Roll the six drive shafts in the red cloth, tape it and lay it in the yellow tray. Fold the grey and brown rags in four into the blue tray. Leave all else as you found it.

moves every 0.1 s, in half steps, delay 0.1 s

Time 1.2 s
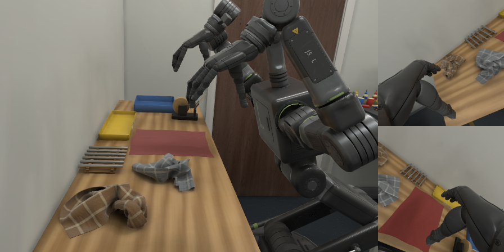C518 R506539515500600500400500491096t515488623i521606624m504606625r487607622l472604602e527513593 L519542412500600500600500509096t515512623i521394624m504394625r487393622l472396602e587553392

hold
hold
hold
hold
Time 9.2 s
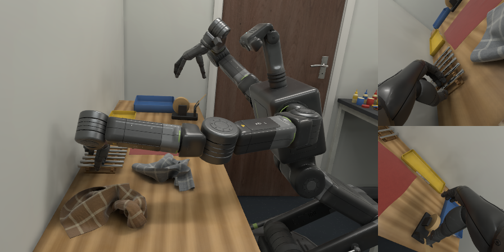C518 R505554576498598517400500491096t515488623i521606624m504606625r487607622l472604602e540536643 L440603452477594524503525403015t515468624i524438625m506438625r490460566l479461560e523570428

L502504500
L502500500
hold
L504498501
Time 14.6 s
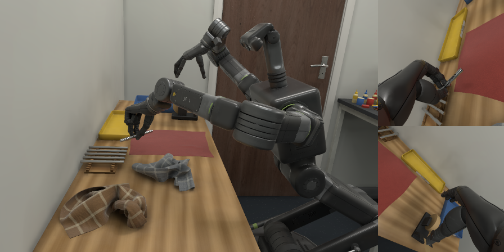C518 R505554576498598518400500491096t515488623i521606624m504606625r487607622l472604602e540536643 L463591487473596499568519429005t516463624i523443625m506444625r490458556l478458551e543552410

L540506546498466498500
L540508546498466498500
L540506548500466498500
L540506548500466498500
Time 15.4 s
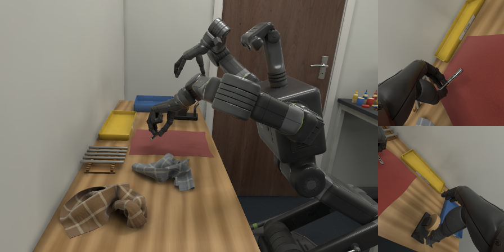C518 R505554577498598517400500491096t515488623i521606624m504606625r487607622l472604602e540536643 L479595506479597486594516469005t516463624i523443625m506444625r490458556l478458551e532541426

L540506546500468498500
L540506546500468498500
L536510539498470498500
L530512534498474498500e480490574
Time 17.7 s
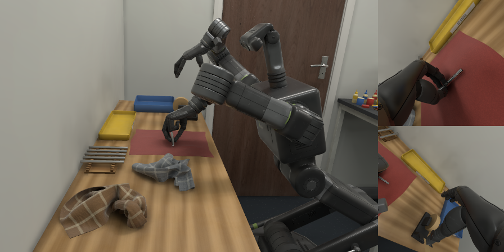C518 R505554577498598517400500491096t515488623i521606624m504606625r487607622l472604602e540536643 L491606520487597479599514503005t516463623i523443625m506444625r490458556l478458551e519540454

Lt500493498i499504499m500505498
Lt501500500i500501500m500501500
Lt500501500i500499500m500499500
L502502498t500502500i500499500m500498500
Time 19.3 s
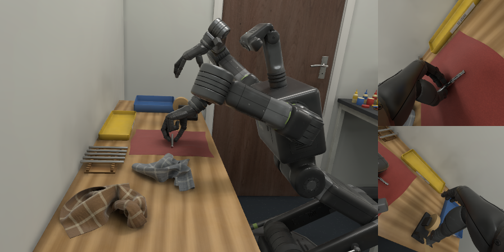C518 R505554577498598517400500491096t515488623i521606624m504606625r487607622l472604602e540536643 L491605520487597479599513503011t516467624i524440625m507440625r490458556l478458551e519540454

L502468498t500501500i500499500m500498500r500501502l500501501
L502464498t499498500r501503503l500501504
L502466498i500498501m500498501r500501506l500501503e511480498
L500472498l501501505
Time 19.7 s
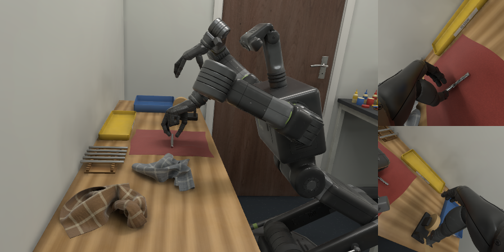C518 R505554577498598517400500491096t515488623i521606624m504606625r487607622l472604602e540536643 L491600520487597479599514503014t515469624i524440625m507439625r490460559l478460553e521537453

L502480498r500500504
L502490498r500500502l500500503
Lt500501500r500500502l500500502
Lr500500502
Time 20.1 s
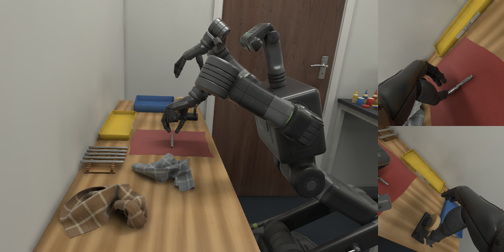C518 R505554577498598517400500491096t515488623i521606624m504606625r487607622l472604602e540536643 L491597520487597479599514503014t515468625i524438626m507438626r490460563l478460558e522535453

Lr500500502
L501498496r500500502l501500501
L498498491500504500500
L490496486500510500500l501501501
L482494474502518502500
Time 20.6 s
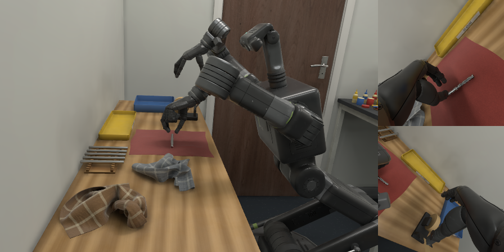C518 R505554577498598517400500491096t515488623i521606624m504606625r487607622l472604602e540536643 L490596519487597479599513501015t515469625i524438626m507438626r490460566l479460559e522535452

L474492465502524502500
L467492457502528502500
L464492455502532502500
L464492455502532502500
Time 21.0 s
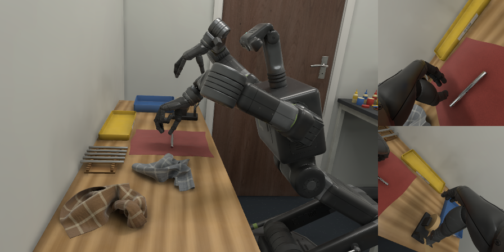C518 R505554577498598517400500491096t515488623i521606624m504606625r487607622l472604602e540536643 L484595512482597482597515483015t515469625i524438626m507438626r490460566l479461560e525538440

L466492455502532502500e533522429
L464492455502532502500e535524431
L464490455502532502500e536524439
L464492455502532502500
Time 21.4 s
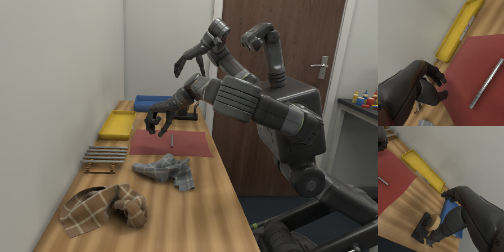C518 R505554577498598517400500491096t515488623i521606624m504606625r487607622l472604602e540536643 L476594503478597488591516461015t515469625i524438626m507438626r490460566l479461560e532542425

L464492453502532502500
L464492455502532502500
L464492455502534502500
L466492455500532502500
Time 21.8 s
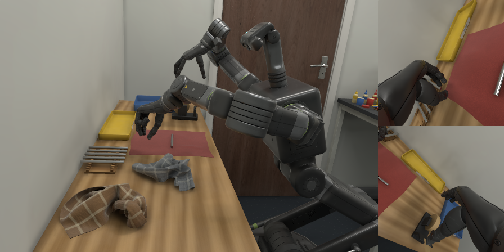C518 R505554577498598517400500491096t515488623i521606624m504606625r487607622l472604602e540536643 L468593494474597495579518441015t515469625i524438626m507438626r490460566l479461560e539548415

L464492455500532502500
L463490457502532502500
L462490454501534504500
L464494455501534504500
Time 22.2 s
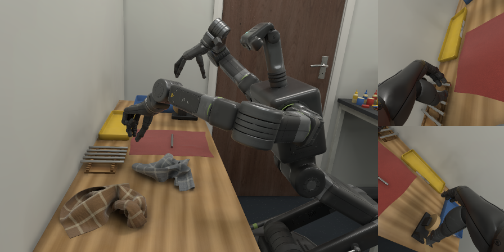C518 R505554577498598517400500491096t515488623i521606624m504606625r487607622l472604602e540536643 L460591485473596501563519425015t515469625i524438626m507438626r490460566l479461560e542553410

L466498455502532502500
L467502457502532502500
L467506457502534502500e477528514
L468510455502534502500
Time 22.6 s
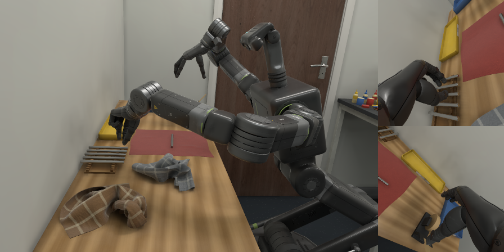C518 R505554576498598517400500491096t515488623i521606624m504606625r487607622l472604602e540536643 L452592475473596509544521413015t515469625i524438626m507438626r490460566l479461560e540560410

L467510457502532502500
L467510457502532502500
L469512458504532503500
L471514460504532501500
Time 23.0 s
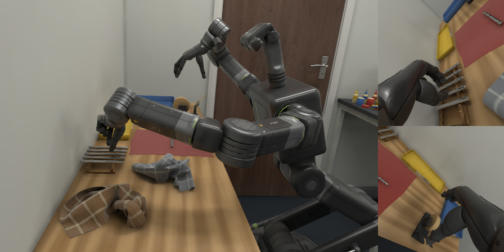C518 R505554576498598517400500491096t515488623i521606624m504606625r487607622l472604602e540536643 L445594466475595517522523405015t515469625i524438626m507438626r490460566l479461560e534565415

L472516462502528500500
L480516474500520502500
L489518482500512502500
L496516491500506500500
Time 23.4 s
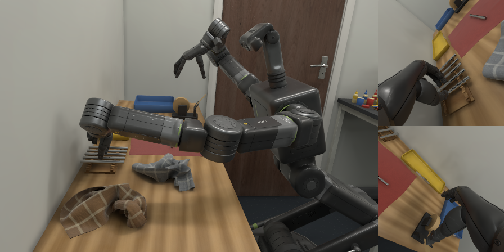C518 R505554577498598517400500491096t515488623i521606624m504606625r487607622l472604602e540536643 L440598460478595524505525403015t515469625i524438626m507438626r490460566l479461560e525568426

L501510496
L502504500
hold
hold
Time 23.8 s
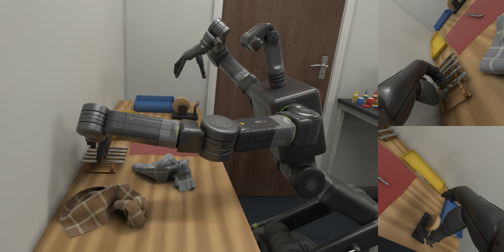C518 R505554576498598517400500491096t515488623i521606624m504606625r487607622l472604602e540536643 L439600459478595524503526403015t515469625i524438626m507438626r490460566l479461560e523569429

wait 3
L504496501
hold
hold
L504498501
hold
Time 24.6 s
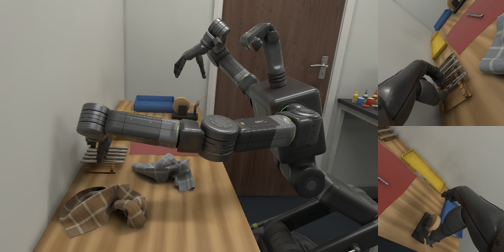C518 R505554577498598517400500491096t515488623i521606624m504606625r487607622l472604602e540536643 L439600459478595524503525403015t515469625i524438626m507438626r490460566l479461560e523569429

hold
L502500500
L502504500500500502500
L504510501
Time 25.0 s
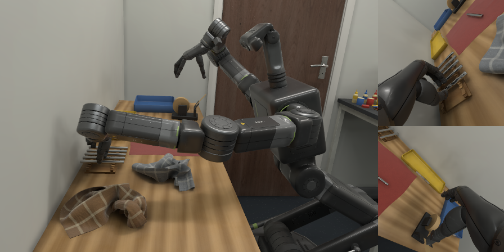C518 R505554577498598517400500491096t515488623i521606624m504606625r487607622l472604602e540536643 L439600459478595524503525403015t515469625i524438626m507438626r490460566l479461560e523569429

L504514499
L504512501
L502508500
hold
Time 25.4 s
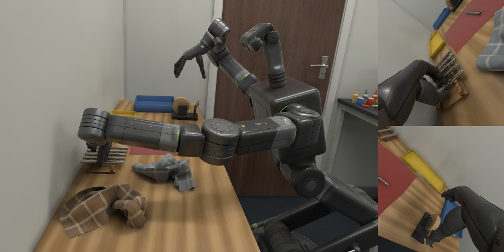C518 R505554576498598517400500491096t515488623i521606624m504606625r487607622l472604602e540536643 L440603459478594524503525403015t515468624i524438626m507438626r490460566l479461560e524570428

hold
hold
Lt500495500i500506500m500506500
hold
Li500506500m500506500
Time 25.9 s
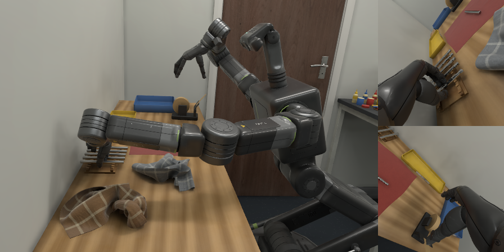C518 R505554576498598517400500491096t515488623i521606624m504606625r487607622l472604602e540536643 L440604459478594524503525403010t515466624i524440626m507441626r490460566l479461560e523571428

Lt500495500i500500499m500501499
Lt501494498i499505498m499503498r500500499l500500499
Lt501488496i498508497m499506497r500500497l500500498
Lt502484493i498511496m499509496l501500497
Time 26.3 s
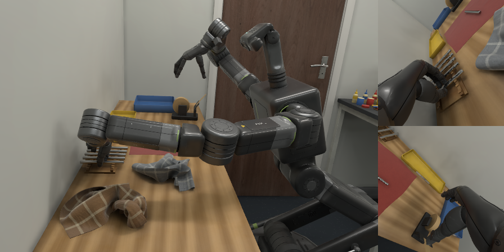C518 R505554577498598517400500491096t515488623i521606624m504606625r487607622l472604602e540536643 L440604459478594524503525403006t515463625i524442626m506443625r490460566l479461559e523571428

Lr500500497
Lt502484494r500500497l501500497
Lr500500497
Lr500500497l500500498
Lr500500497l500500498
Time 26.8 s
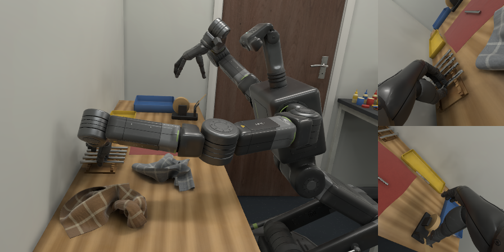C518 R505554577498598517400500491096t515488623i521606624m504606625r487607622l472604602e540536643 L439604459478594524503525403005t515463624i524443625m506444625r490460561l479461555e523571428

hold
L504496501r500499497l500499498
L504492501
L504484501
L506474501i498509497r500499499l500499499
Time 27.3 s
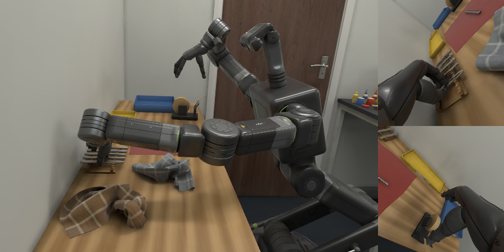C518 R505554577498598517400500491096t515488623i521606624m504606625r487607622l472604602e540536643 L440603459478595524503525403005t515463624i524443625m506444625r490460558l479460553e524571428

L509466506
L512458510e507478493
L517458517498494500500t501483494r499499499l500499499
L524462527498486500500
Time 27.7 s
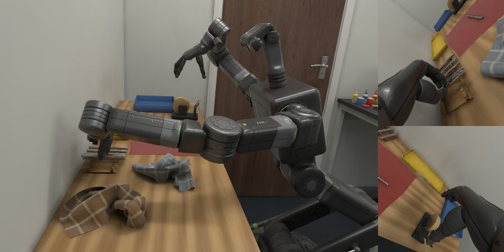C518 R505554576498598517400500491096t515488623i521606624m504606625r487607622l472604602e540536643 L441597460478594524503525403005t515463624i524444625m506444625r490459557l478459552e524568426

L528474534498480500500
L532484538498474500500
L533490543498470500500
L534492545498468500500
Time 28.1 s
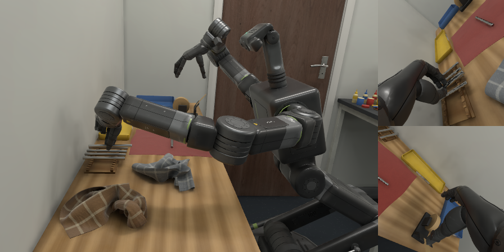C518 R505554576498598517400500491096t515488623i521606624m504606625r487607622l472604602e540536643 L445592467475595519516523404004t514463624i524444625m506444625r490458556l478458551e532565417

L534492547498468500500
L534492545498468500500e524470482
L534492545498468500500e523460488
L537494543498468498500
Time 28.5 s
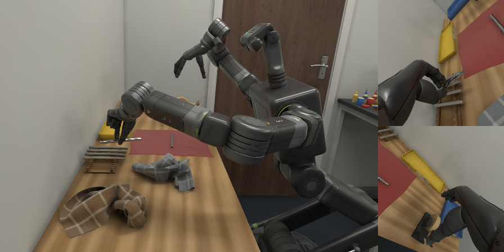C518 R505554576498598517400500491096t515488623i521606624m504606625r487607622l472604602e540536643 L452591476472595511538521410004t514463624i524444625m506444625r490458556l478458551e539561411

L538498546498468498500
L541502544498468498500
L543502542500468498500
L545504543500468498500
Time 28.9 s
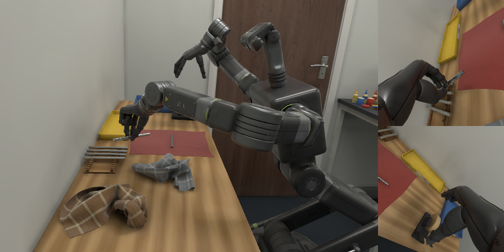C518 R505554577498598518400500491096t515488623i521606624m504606625r487607622l472604602e540536643 L459591485471596502558519421004t514463624i524444625m506444625r490458556l478458551e542553410

L545504543500468498500
L543504542500468498500
L543506540500466498500
L545506541498466498500e477470534
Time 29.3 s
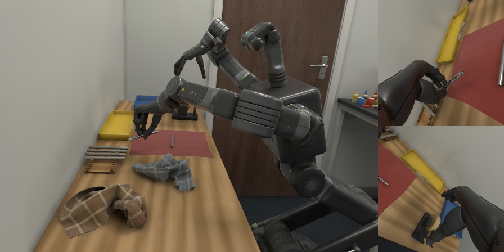C518 R505554577498598517400500491096t515488623i521606624m504606625r487607622l472604602e540536643 L468593493473596496574518436004t514463624i524444625m506444625r490458556l478458551e542546413

L545506541498468498500e474468544
L545506543498468498500
L543506540501468496500
L543504542500466498500
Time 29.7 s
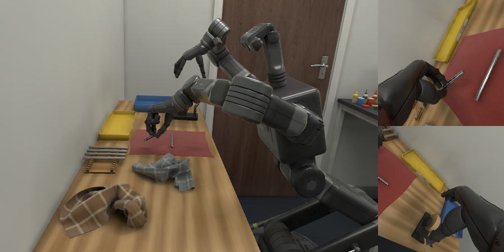C518 R505554577498598517400500491096t515488623i521606624m504606625r487607622l472604602e540536643 L477595502476596489587517455004t514463624i524444625m506444625r490458556l478458551e536541421

L545506541498466498500
L545506541498468498500
L545506541498468498500e471474582
L543506540498468498500e474476587
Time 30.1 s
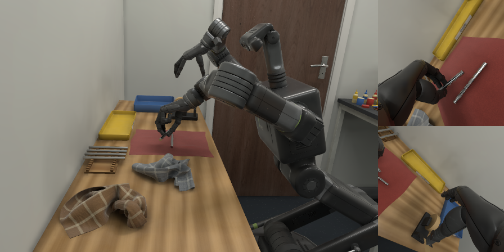C518 R505554577498598517400500491096t515488623i521606624m504606625r487607622l472604602e540536643 L486596510481597483596515477004t514463624i524444625m506444625r490458556l478458551e529535435

L540508538500470498500e479482582
L537510531500474498500
L529514522500480498500
L516520513500488498500
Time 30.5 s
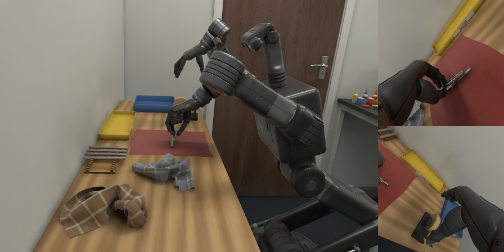C518 R505554577498598517400500491096t515488623i521606624m504606625r487607622l472604602e540536643 L495599518486597479599514497004t514463624i524444625m506444625r490458556l478458551e524531451

L507524505
L504524501
L502520498t503483494i498509497m500507498r500499500
L502514498500500500500
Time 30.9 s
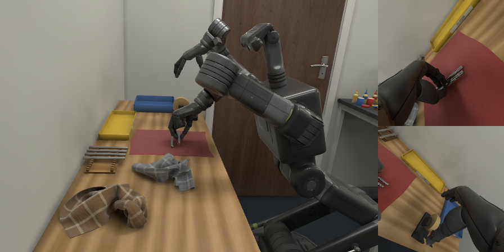C518 R505554577498598517400500491096t515488623i521606624m504606625r487607622l472604602e540536643 L497603520488597479599513503004t514463624i524444625m506444625r490458556l478458551e522533456

L502506498
hold
hold
hold
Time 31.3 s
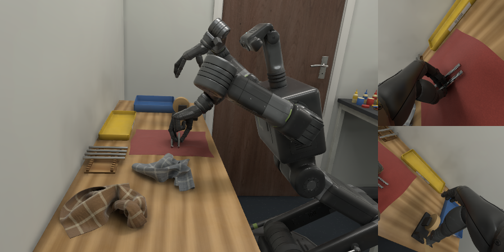C518 R505554577498598517400500491096t515488623i521606624m504606625r487607622l472604602e540536643 L497606520488597479599513503004t515463624i524444626m507444626r490457556l478458551e521535457

hold
L500500498
L501500496
L501500496
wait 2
Lt501491497i499505498m500504498
Lt501500500i500501500m500501500
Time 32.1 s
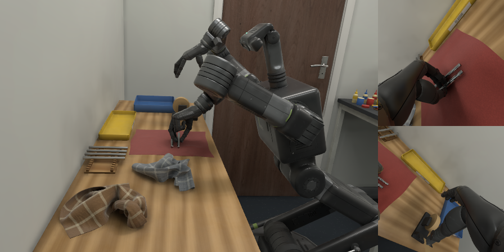C518 R505554577498598517400500491096t515488623i521606624m504606625r487607622l472604602e540536643 L497606520488597479599513503004t515463624i524444626m507444626r490457556l478458551e521535456

Lt500501500i500499500m500499500
Lt500502500i500498500m500498500
Lt500503500i500498499m500498499
Lt500504500i500498499m500497499
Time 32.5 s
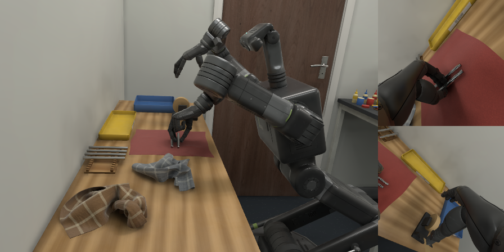C518 R505554577498598517400500491096t515488623i521606624m504606625r487607622l472604602e540536643 L496606520488597479599513503008t515464624i524441626m507442626r490457556l478458551e521535456

Lt500505500i500497500m500497500
Lt500506500
Lt500506501
Lt500506501
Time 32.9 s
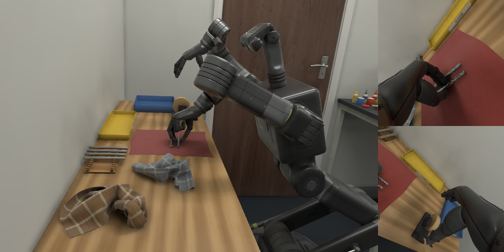C518 R505554577498598517400500491096t515488623i521606624m504606625r487607622l472604602e540536643 L496606520488597479599513503013t515467623i524439625m507439626r490457556l478458551e521535456

hold
hold
Lt501505502
hold
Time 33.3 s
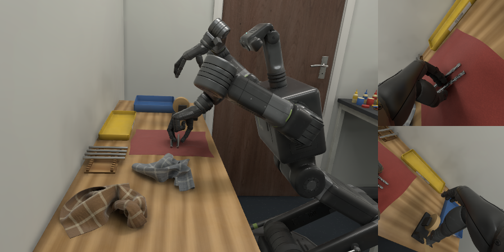C518 R505554577498598517400500491096t515488623i521606624m504606625r487607622l472604602e540536643 L496606520488597479599513503015t514468623i524439626m507439626r490457556l478458551e521535456

L502498498
L502494498
L502486498
L502476498
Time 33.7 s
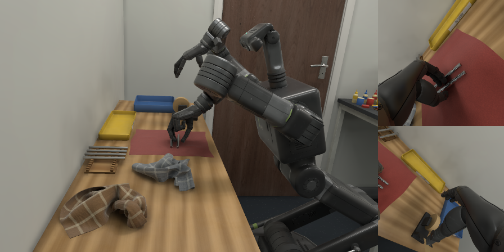C518 R505554577498598517400500491096t515488623i521606624m504606625r487607622l472604602e540536643 L497605520488597478599513503018t515471625i524439626m507439626r490457556l478458551e521535456

L502468498t500498500i500499500m500499500r500500503l500501503
L502466498t500496500r500501504
L502472498t500496499r500502507l501502506e511482498
L502478498m499500499
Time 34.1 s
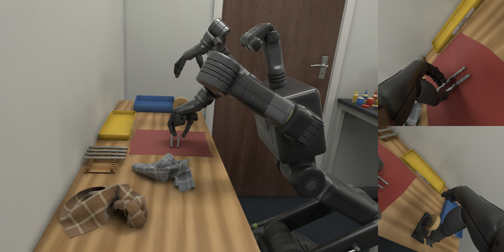C518 R505554577498598517400500491096t515488623i521606624m504606625r487607622l472604602e540536643 L497599520488597479599513503017t515470625i524438626m507438626r490458559l478459554e523532455

L502486498i500501500r500499503l500500503
Lr500500502l500500502
Lr500500502l500500502
Lr500501502
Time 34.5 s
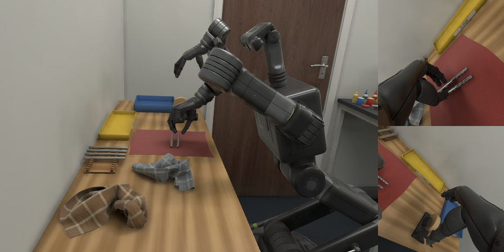C518 R505554577498598517400500491096t515488623i521606624m504606625r487607622l472604602e540536643 L497597520488597479599513503015t515468624i524438626m506438625r490459564l478460558e524530455

hold
L501498496500502502500
L494498491500506502500r500500501
L483496483500514500500
L472494473502522500500
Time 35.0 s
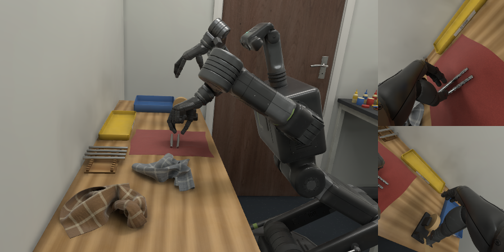C518 R505554577498598517400500491096t515488623i521606624m504606625r487607622l472604602e540536643 L496597519487597478599514501015t515468624i524439626m506438625r490459566l478461559e524530454

L464492465502528502500
L460490462502530502500
L458490462502532502500
L458490462502532502500
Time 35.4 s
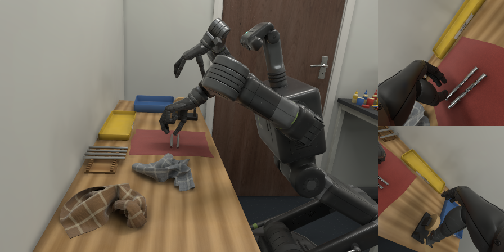C518 R505554577498598517400500491096t515488623i521606624m504606625r487607622l472604602e540536643 L488596513483597482597514483015t515468624i524439626m506438625r490459566l478461559e527534440

L456492461502532502500e529524432
L456490461502532502500
L458490462502532502500
L458492462502532502500
